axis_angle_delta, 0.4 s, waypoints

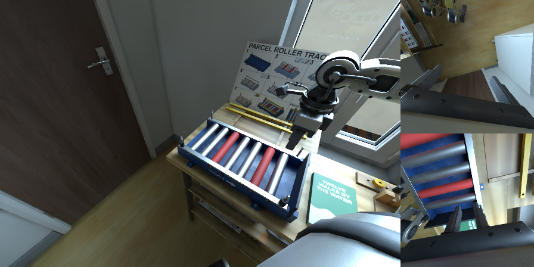R 288 -401 127, 0 0 -100, 52 -86 0, 28. L 360 329 340, 0 0 -100, 0 100 0, 110. Base. Head -23 44. Camera 116 -32 448, 67 -28 -69, -39 -92 0

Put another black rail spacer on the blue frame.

right position: -6.7 -8.0 0.0; rotation: -0.49 0.85 -0.20 0.4
left position: 0.0 0.1 0.0
base: 0.0 0.0 0.0
head: 0.1 0.0
